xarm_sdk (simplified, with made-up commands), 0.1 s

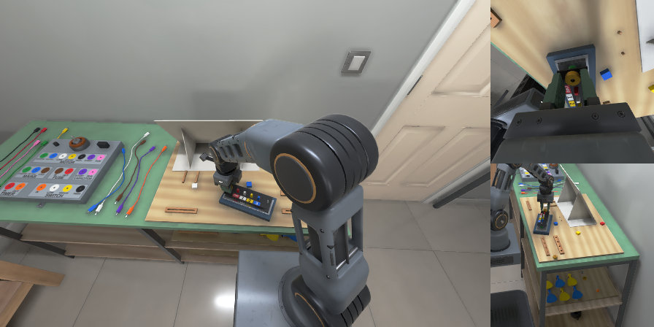R 385 244 93, 0 0 -100, 94 -35 0, 28. Base. Head 2 50. Camera 17 169 661, 64 2 -77, 4 -100 0
arm.set_servo_cartesian([384.9, 244.2, 93.0, -179.9, 0.0, 69.6])
arm.set_gripper_position(257)
base.move(0.0, 0.0, 0.0)
head.move(2.2, 50.2)

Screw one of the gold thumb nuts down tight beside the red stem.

arm.set_servo_cartesian([384.9, 243.3, 95.9, -179.9, 0.0, 99.6])
